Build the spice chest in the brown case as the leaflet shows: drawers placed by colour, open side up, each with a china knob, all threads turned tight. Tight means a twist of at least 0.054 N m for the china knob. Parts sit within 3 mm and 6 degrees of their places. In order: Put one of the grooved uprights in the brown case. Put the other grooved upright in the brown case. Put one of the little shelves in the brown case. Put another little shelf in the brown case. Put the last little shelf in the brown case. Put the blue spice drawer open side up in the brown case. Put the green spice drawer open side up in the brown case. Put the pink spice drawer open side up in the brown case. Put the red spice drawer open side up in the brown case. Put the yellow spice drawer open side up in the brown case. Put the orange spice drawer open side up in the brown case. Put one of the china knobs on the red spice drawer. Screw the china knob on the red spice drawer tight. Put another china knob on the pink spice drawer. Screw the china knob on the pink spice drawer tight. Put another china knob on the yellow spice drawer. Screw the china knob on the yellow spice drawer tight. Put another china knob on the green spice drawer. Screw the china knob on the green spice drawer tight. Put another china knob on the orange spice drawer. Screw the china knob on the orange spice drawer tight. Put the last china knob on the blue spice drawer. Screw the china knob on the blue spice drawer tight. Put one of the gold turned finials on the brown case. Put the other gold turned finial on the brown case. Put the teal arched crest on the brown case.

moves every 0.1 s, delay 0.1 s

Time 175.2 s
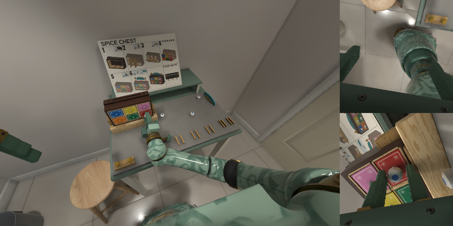C548 R469612348464501593473596489031e559610278 L419558269500600500596500526110e368515219 E484548

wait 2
R500499500508500479500
R500498500516500458500
R501498500519500450500e504489521
R501499500519500449500
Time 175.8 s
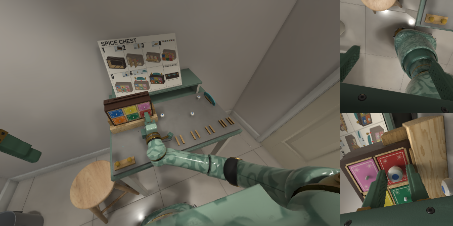C548 R469612347465501594502600500031e560609280 L419558269500600500596500526110e368515219 E484548

R500500500519499449500
R500500500519499448500
R500499500519500449500e500487521
R500499500519500449500
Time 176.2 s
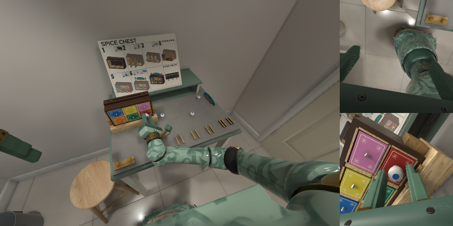C548 R469612347464501593569567526031e561604289 L419558269500600500596500526110e368515219 E484548

R501499501519500449500
R500499500519499449500
R500500500519499449500e497484518
R500500500519500449500
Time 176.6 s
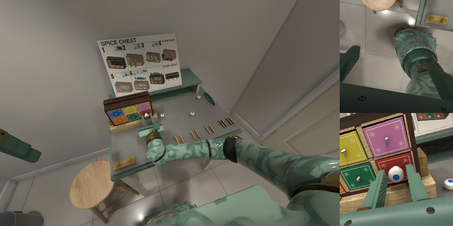C548 R470612347465501593593493535031e560598297 L419558268500600500596500526110e368515219 E484548

R500499500519500450500
R500499499519499449500e494482517
R500499500519499449500
R500499500519500449500
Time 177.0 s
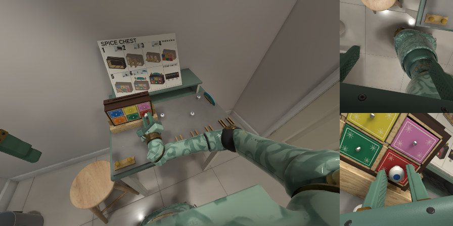C548 R470612347464501593559423523031e558591304 L419558269500600500596500526110e368515219 E484548

R500500500519500449500
R500500500519500449500e489481514
R500499500519500449500
R500499499518500453500
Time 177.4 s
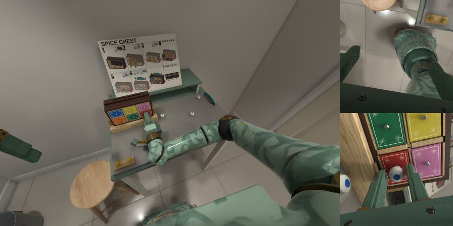C548 R470613347464501593488401496031e555584310 L419558269500600500596500526110e368515219 E484548

R500500499511500470500
R500500500504500489496
R500499500
R500499500500500500496
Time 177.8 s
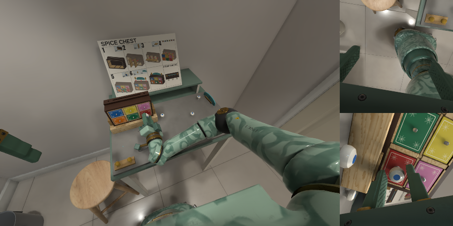C548 R470613347464501593446418480027e552579313 L419558269500600500596500526110e368515219 E484548

hold
R500500500500500500496
hold
R500500500498500504496
R500500500492500521500
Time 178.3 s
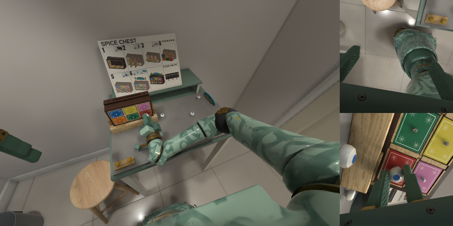C548 R470613347464501593446418480022e552579313 L419558269500600500596500526110e368515219 E484548

R500500500485500540500
R501500500481500549500e510517490
R501500500480501551500
R500500500480501552500
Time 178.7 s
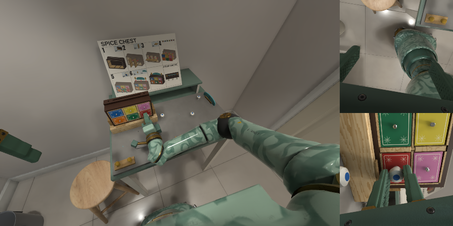C548 R470612347464501593491400497022e555584310 L419558269500600500596500526110e368515219 E484548

R500500500481500552500
R501500500481500551500e508515486
R501500500480500551500
R500500500481500551500
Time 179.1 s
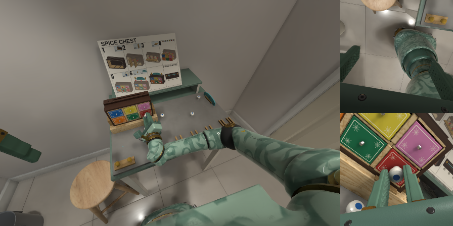C548 R469612347465501594562425524022e558592304 L419558269500600500596500526110e368515219 E484548

R500500500481501551500
R500500500481501551500e503515484
R500500500480500551500
R500500500480500551500
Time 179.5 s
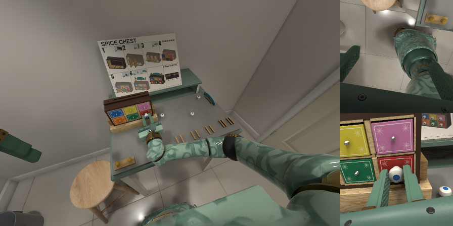C548 R469612348465501594593496535022e560599297 L419558269500600500596500526110e368515219 E484548

R500500500481501551500
R500500500481501551500e498512481
R500500500480501551500
R500500500480501551500
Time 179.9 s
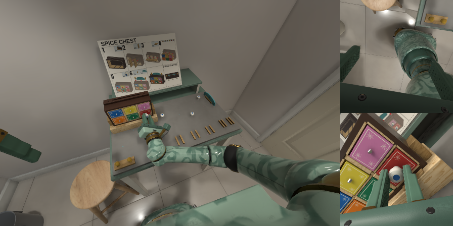C548 R469612348464500593567569525022e561604289 L419558269500600500596500526110e368515219 E484548

R500500500480501551500e497511481
R500500500480500551500
R500500500482500548500
R500500500488501530500
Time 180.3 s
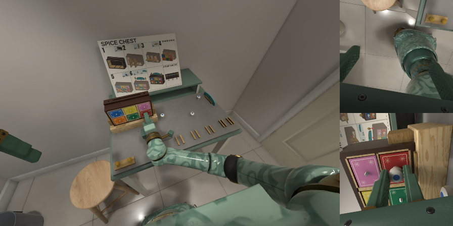C548 R469612348464501593499600499022e560609280 L419558269500600500596500526110e368515219 E484548

R500500500495500511510
R499500500499500501509
hold
hold
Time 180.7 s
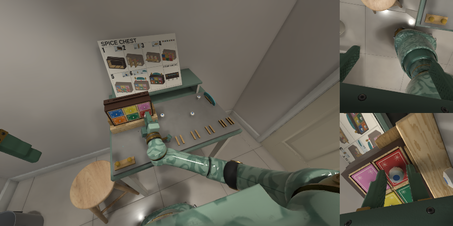C548 R469612348464501593473595488031e559611277 L419558269500600500596500526110e368515219 E484548

hold
hold
hold
R501499500508500479500e503495511
R501499500516499458500
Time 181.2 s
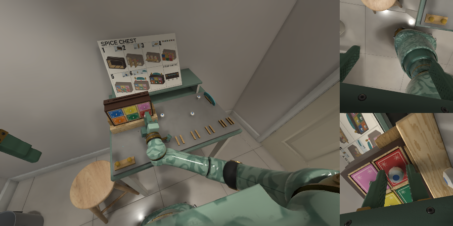C548 R469612348465501594476597490031e558611277 L419558269500600500596500526110e368515219 E484548

R500500500519499450500
R500500500520500449500e503489520
R500499500520500449500
R501500500519500449500
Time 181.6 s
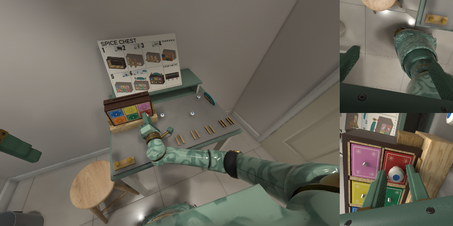C548 R469612348465500594547586517031e560607285 L419558269500600500596500526110e368515219 E484548

R501500500519500449500e501487520
R500499500519499448500
R500499500519499449500
R500500499519500449500
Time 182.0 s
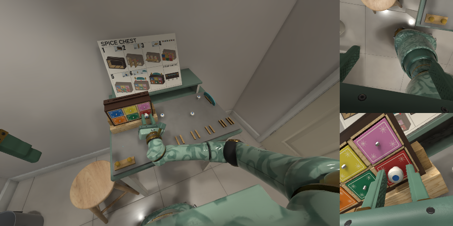C548 R469612348464501593591523535031e561601293 L419558269500600500596500526110e368515219 E484548

R500500499519500449500e496485518
R500499500519500450500
R500499500519500449500
R500500500519500448500
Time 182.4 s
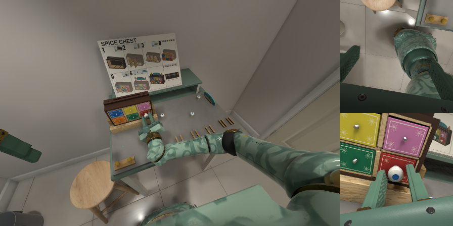C548 R470612348465500594578445530031e560595300 L419558269500600500596500526110e368515219 E484548

R500500500518500449500e493481517
R500499500518500450500
R499499500519499449500
R500500499519499449500
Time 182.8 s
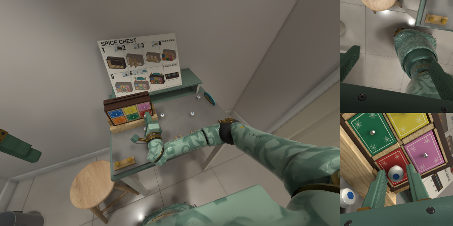C548 R470612348465501594526404511031e557588307 L419558269500600500596500526110e368515219 E484548

R501500500519500449500
R500499500518500452500e487481511
R500499500511500470500
R500499500504500489496
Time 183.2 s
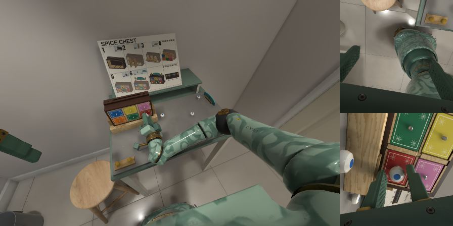C548 R470613348464501593449416481031e552580312 L419558269500600500596500526110e368515219 E484548

hold
R500499499500500500496
hold
R500500499500500501496
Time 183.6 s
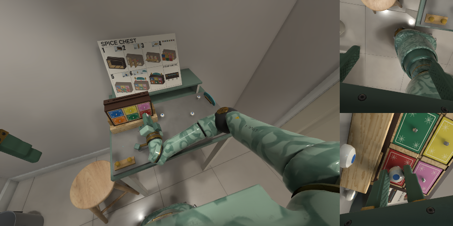C548 R470613348464501593446418480024e552579313 L419558269500600500596500526110e368515219 E484548

hold
R500500500498500504496
R500500500492500521500
R500500500485500540500
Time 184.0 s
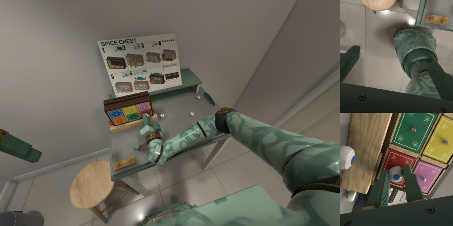C548 R470613348464501593451415482022e552579313 L419558269500600500596500526110e368515219 E484548

R501500500481501549500
R501500500480501551500e510518488
R500500500481500551500
R500500500481500551500
